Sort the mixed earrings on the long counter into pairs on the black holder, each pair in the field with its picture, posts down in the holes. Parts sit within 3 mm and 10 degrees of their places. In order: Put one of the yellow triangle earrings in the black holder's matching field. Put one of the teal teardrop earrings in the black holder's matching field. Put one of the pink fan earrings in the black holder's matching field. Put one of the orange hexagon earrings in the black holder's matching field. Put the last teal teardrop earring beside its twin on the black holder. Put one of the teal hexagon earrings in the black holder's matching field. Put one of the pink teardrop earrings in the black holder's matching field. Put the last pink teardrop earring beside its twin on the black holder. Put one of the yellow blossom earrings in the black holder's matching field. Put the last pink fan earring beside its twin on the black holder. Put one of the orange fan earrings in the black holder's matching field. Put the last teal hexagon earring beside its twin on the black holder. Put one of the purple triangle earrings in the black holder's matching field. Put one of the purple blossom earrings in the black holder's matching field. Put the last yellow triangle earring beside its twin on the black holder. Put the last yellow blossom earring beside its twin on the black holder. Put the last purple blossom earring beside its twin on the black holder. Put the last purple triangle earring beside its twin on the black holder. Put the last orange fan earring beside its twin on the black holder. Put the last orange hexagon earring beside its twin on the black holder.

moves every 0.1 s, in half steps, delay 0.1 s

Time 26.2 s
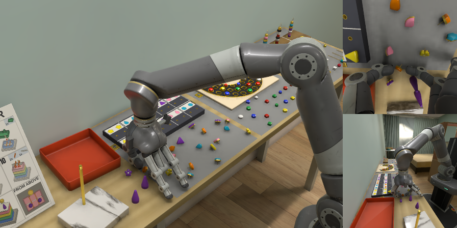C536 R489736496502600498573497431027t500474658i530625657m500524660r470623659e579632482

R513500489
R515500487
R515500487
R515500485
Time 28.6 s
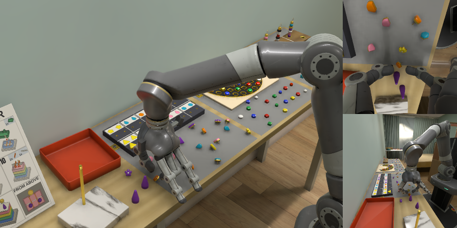C536 R498731488502600498573497431027t500474658i530625657m500524660r470623659e587626474

R496516502500494500500
R496520502500494500500
R498520500500496500500
R500514500500498500500
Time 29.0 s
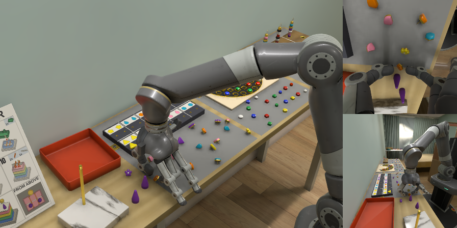C536 R497734488503600498575496435027t500474658i530625657m500524660r470623659e585627475

R502506500
R504502498
R506500496
R509500493
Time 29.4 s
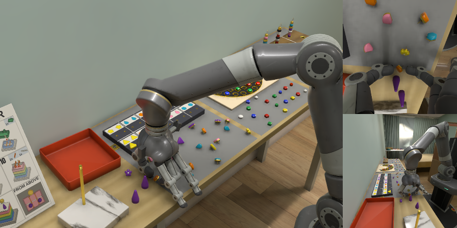C536 R497736488503600498576497435027t500474658i530625657m500524660r470623659e585627476

R513500489
R513500487
R513500487
R513500489
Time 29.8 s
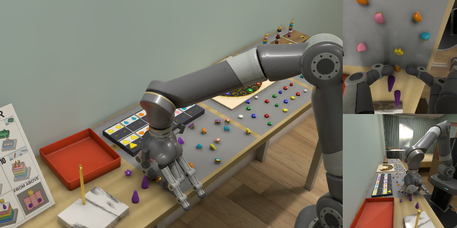C536 R500736485503600498576497435027t500474658i530625657m500524660r470623659e587626474

R515500489
R511500491
R506498496
hold
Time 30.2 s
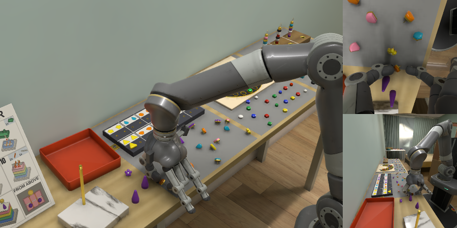C536 R503736483502600498576497435027t500474658i530625657m500524660r470623659e589625471

hold
R498492502
R496484504
R496478502
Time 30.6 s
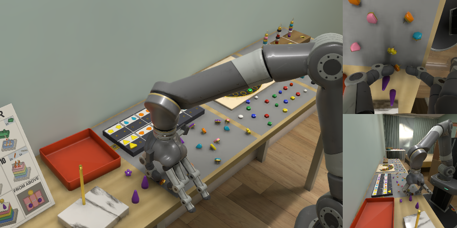C536 R503735483503600498576497435027t500474658i530625657m500524660r470623659e589624471

R496478502
R498486500
R500496500
hold
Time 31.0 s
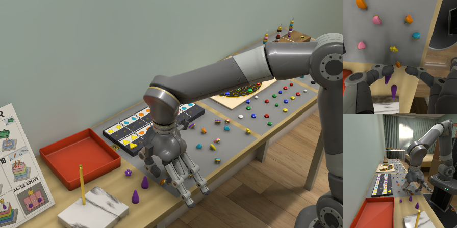C536 R502731484503600498576497435027t500474658i530625657m500524660r470623659e590624470

hold
R500490500
R500478500
R500460502
R500448504500504500500
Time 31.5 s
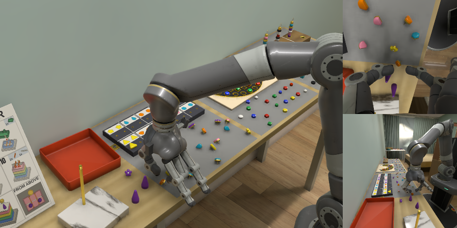C536 R502729484503600498576497435027t500474658i530625657m500524660r470623659e591624469

R504458506498512500500
R507476509496520500500
R511490517494532503500
R514496523494546504500
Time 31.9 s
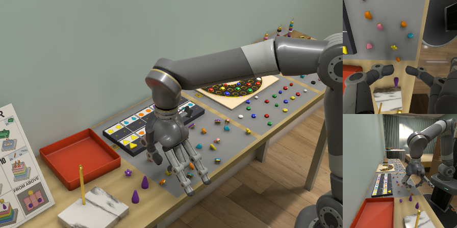C536 R503720485502600496570496428027t500474658i530625657m500524660r470623659e594622466

R521500530493558507500
R525500534491568509500
R527500538491576511500
R527500538493580511500
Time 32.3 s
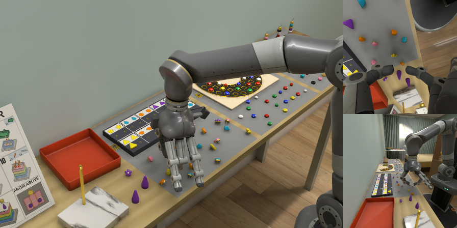C536 R507719491494599491533494406027t500474658i530625657m500524660r470623659e599620463

R529500538495582512500
R529500538497582514500
R529500538501582514500
R527500538503582514500
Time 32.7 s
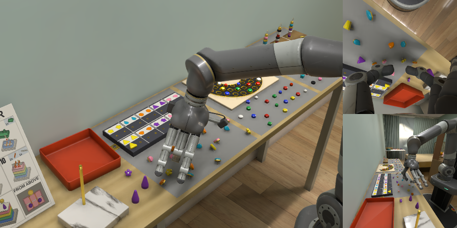C536 R513720500479598495471489405027t500474658i530625657m500524660r470623659e606618454

R525500534503580514500
R525500532505578512500
R523500530507572509500
R520500526509564507500
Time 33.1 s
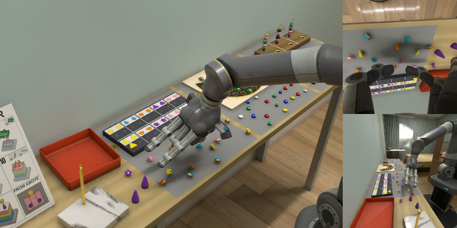C536 R518720509472595514421486440027t500474658i530625657m500524660r470623659e611617444

R518500527508562505500e498502474
R516500527508562505500e492502483
R516500525510560505500
R516500525510558503500
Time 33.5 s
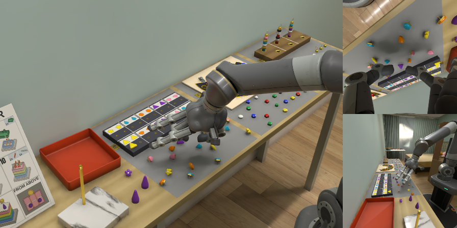C536 R523720515479592532403483484027t500474658i530625657m500524660r470623659e611618439

R516500525510560503500
R514500527510560501500
R512500525510556499500
R512502523510552499500
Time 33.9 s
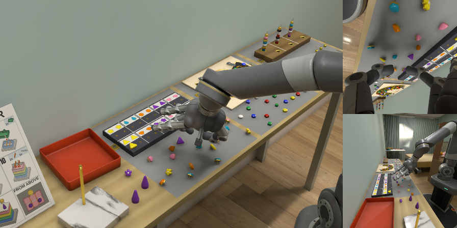C536 R527719521495589545406481527027t500474658i530625657m500524660r470623659e608618444

R510510517508540499500
R505520512504528500500
R505528508502516500500
R502532504502506500500
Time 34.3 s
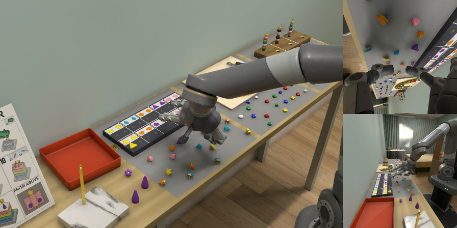C536 R529722525510587549419479555027t500474658i530625657m500524660r470623659e605619458

R500526500502502500500
R500516500
R502506498
R502502498
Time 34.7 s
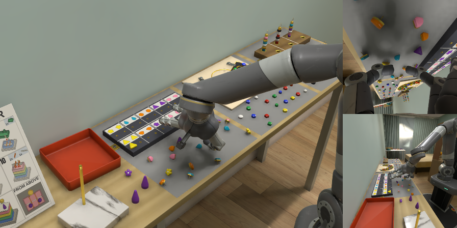C536 R530727526512586550421478557027t500474658i530625657m500524660r470623659e603620462

hold
hold
R500510500m500499499r500502498
R500520500500498500500t500502500i500497503m500497499r500500499
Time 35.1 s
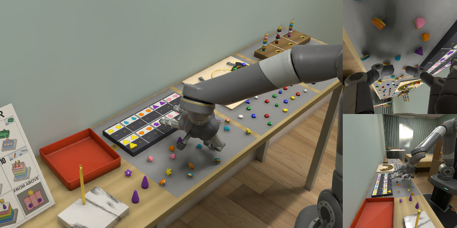C536 R530728526511586550421478557027t500474658i530625657m500524660r470623659e603620462

R500524502500496500500t500503500i500500501m500496500r500502498
R500522502t500501499i500499501m500498499r500502498
R500516500t500501499i500496503m500498499r500502499
R500512500t500499500i500500499m500499500r500504496
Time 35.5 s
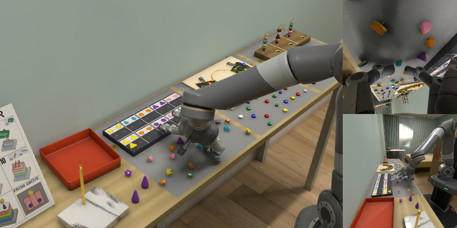C536 R530733526511586550420478555021t500476657i530623659m500521659r470620661e602620465

R500506500t500501500i500501499m500498500r500502498
R500502500i500503498r500498501
Rt500501500i500506494m500499500r500502498
R500500500t500502500i500504497m500499500r500499501
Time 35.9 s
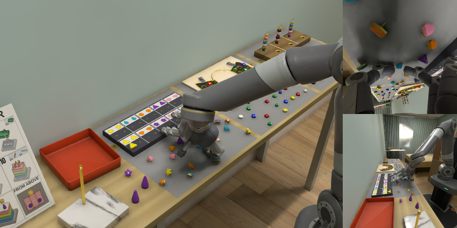C536 R530734526511586550420478555019t500476657i530619662m500519659r470621660e601621466

Rt500501500i500504496r500503497
Rt500501500i500498502m500498500r500498502
Rt500504500i500502498m500497501r500503498
Rt500505500m500496501
Rm500496500
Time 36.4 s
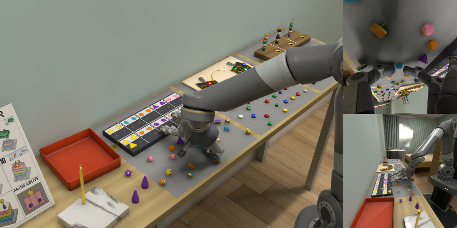C536 R530734526511586550420478555016t500478658i530622659m500517659r470622659e601621466

Rt500504500m500495500
Rt500504500m500495500
Rt500501500m500499500
Rt500500499i500498502m500498498r500498502
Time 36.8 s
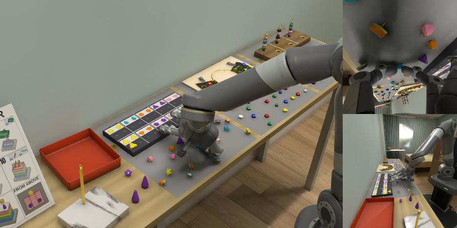C536 R530734526511586550420478555008t500482658i530625657m500513661r470625657e601621466

Ri500494505r500496504
Rt500502499i500493506m500496498r500495504
Ri500493506r500496504
Ri500494505m500497499r500496503
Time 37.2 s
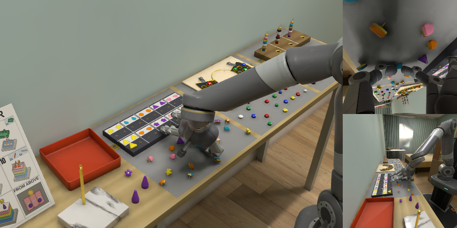C536 R530734526511586550420478555008t500481658i530620661m500513660r470622660e601621466

Rr500495504
R500498500
R500490500
R500476500
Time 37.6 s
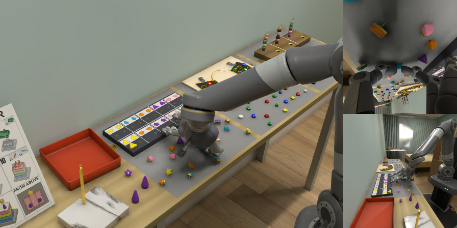C536 R530734526511586550420478555008t500482658i530616664m500513660r470616664e601621466

R494450503496502500500
R484434505492508503500i500499501r500499501
R461444513485520509500e493508539
R434466524475532514500
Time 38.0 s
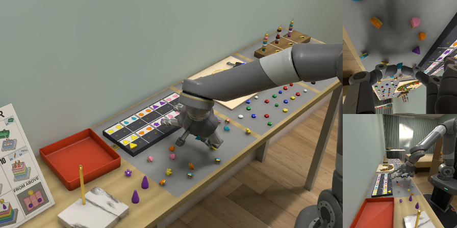C536 R528724526511588547421479558008t500482658i530615665m500513660r470615665e603620462

R415486535470542523500i500501499r500501499
R405498534468548529500i500502498r500502498
R403500534471550535500
R403502536475552538500i500499500r500499500
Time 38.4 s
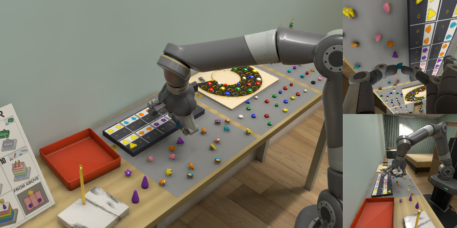C536 R510719532507597524446483583008t500482658i530614665m500513660r470615665e596627483

R403502534479552542500i500498502r500497502e483538560
R404506532484552544500e492532547
R414512527489548541500e495522531
R427520520493540537500i500502498
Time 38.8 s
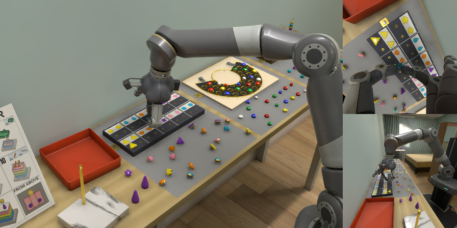C536 R488720539484598510488488599008t500482658i530615665m500513660r470614666e590636496

R453528512498526526500i500504497
R477534508501514514500
R490524503501506508500i500500499
R498514500i500500499
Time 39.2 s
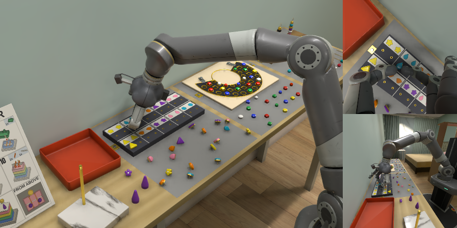C536 R477725543469594512511491599008t500482658i530618663m500513660r470613666e588638499

hold
R500502498i500497502
hold
R500500500
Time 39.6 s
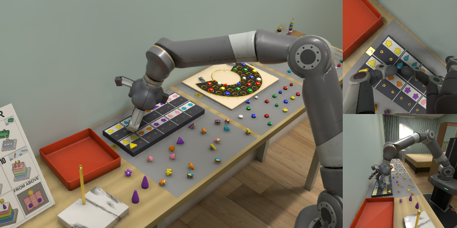C536 R476727543467594512512492599008t500482658i530617663m500513660r470613666e589639500

hold
R502504502
R502510504500500498500
R502512504
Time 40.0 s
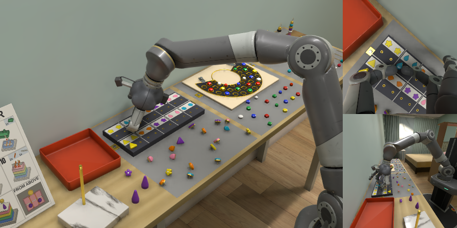C536 R477727543467594512512491599008t500482658i530613666m500513660r470613666e589639500

R502510502500502498500
R502508500
R500508500500500500500
R500506500
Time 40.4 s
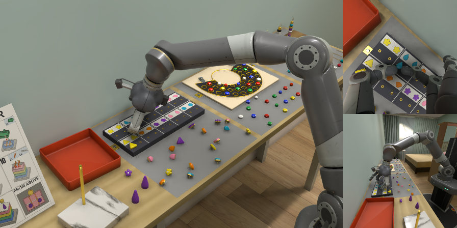C536 R477730543468594512513491599008t500482658i530613666m500513660r470613666e588639500

hold
hold
Rt500501499m500499499
Rt500499500m500499500
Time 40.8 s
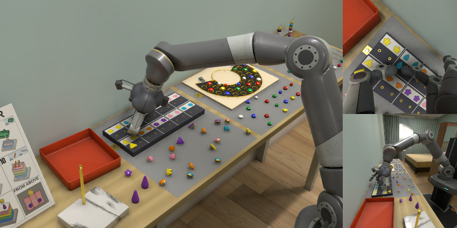C536 R477730543468594512513491599008t500482658i530613666m500513660r470613666e588639500

Rt500498500m500502500
Rt500497500m500503500
Rt500494500i500503498m500508500r500503498
Rt500496500i500507495r500507495
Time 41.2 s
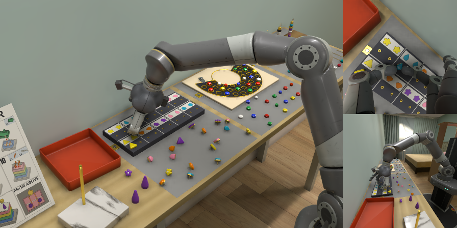C536 R477730543468594512513491599012t500480658i530613666m500515660r470613666e588639500

Rt500498500i500509493r500509493
Ri500508494r500508494
Ri500506495r500505495
Rr500503497
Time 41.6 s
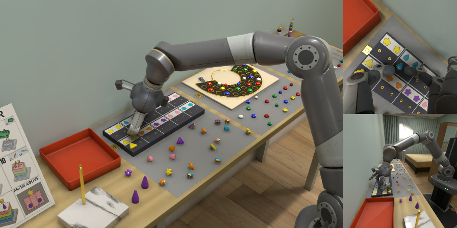C536 R477730543468594512513491599021t500477658i530623659m500521660r470622659e588639500

R500496500r500502498
R500488500i500503497
R501472494
R507454483500502502500
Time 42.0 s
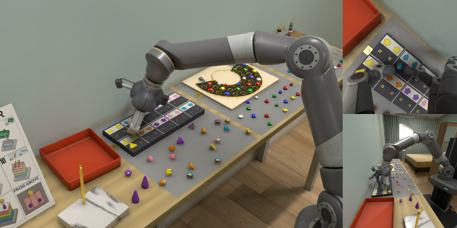C536 R477728543468594512513491599021t500477658i530621660m500521660r470624657e588639500

R519452462503502506500
R533466435503502508500
R541482418503504510500e554450429
R542494410503506510500e551452417
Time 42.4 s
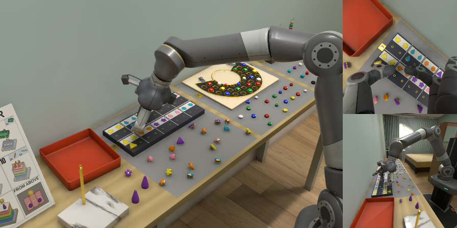C536 R482720532464592514515490598021t500477658i530622659m500521660r470625657e595631491

R542508410503506510500e542456408
R540520410503504510500
R534532429503502508500
R522538456502502504500
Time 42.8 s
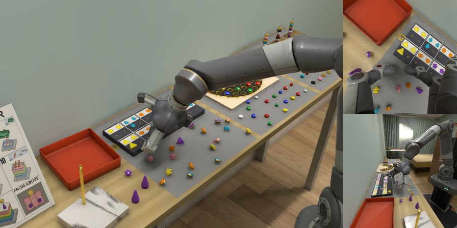C536 R491722513457588519520489597021t500477658i530622659m500521660r470625657e605621470

R510534479
R503522492
R500510498
hold
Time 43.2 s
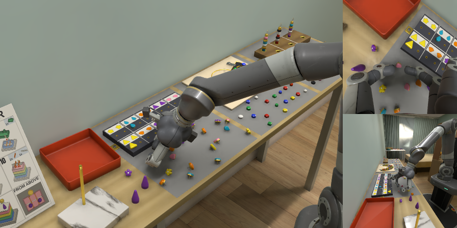C536 R494729508456588520521488597021t500477658i530622659m500521660r470625657e605620465

hold
R500500500
hold
R500506500
R500514502
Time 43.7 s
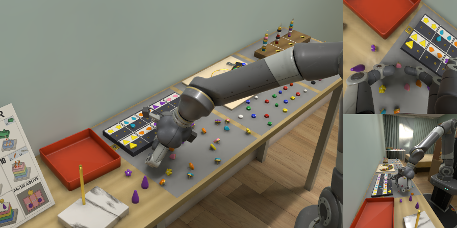C536 R493729508456588520521488597021t500477658i530622659m500521660r470625657e605620465

R500522502
R500524500
R500520500
R500514500
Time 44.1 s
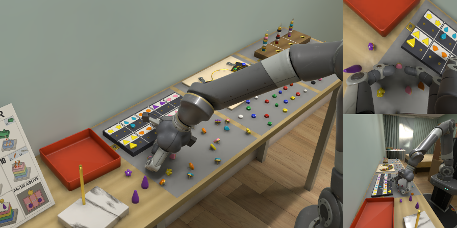C536 R493734509456588520520488597021t500477658i530622659m500521660r470625657e603621468

R502508500
R500504500
hold
hold
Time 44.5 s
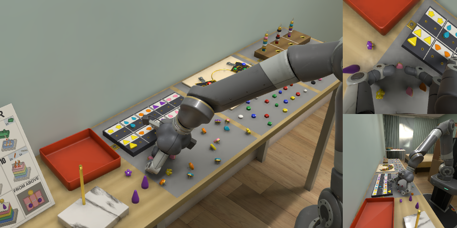C536 R493735509456588520520488597021t500477658i530622659m500521660r470625657e603621469

Rt500504500i500503497m500496500
Rt500505500m500495500
Rm500495500
Rt500504500i500503497m500495500
Rt500503500m500495500
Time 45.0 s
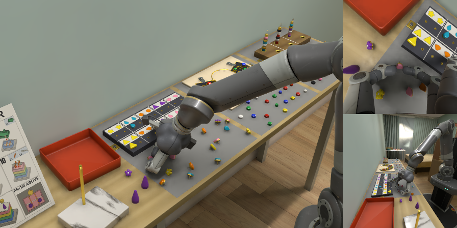C536 R493735509456588520521488597012t500481658i530621660m500516660r470625657e603621469

Rt500500499m500498500
Ri500502498m500497498r500498502
Ri500500499r500494505
Rt500502499i500499501m500496498r500493506
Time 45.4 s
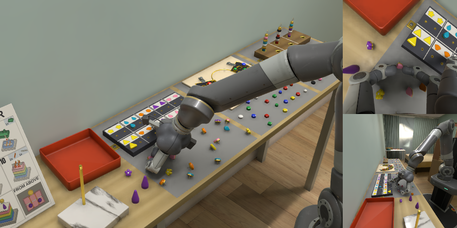C536 R493735509456588520521488597010t500481658i530620661m500515660r470624658e603621469

Rm500497499r500492506
Ri500501499r500494505
hold
hold
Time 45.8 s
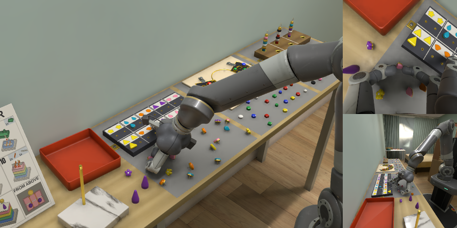C536 R493735509456588520521488597010t500481658i530618663m500515660r470616664e603621469

R500494500i500498501r500498501
R500486500i500497502
R500472500i500496503
R500464500
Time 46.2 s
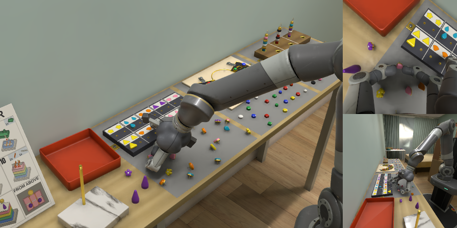C536 R493733509456588520521488597010t500481658i530616664m500515661r470613666e603621468

R502468500
R500478500
R498488500
R500496500
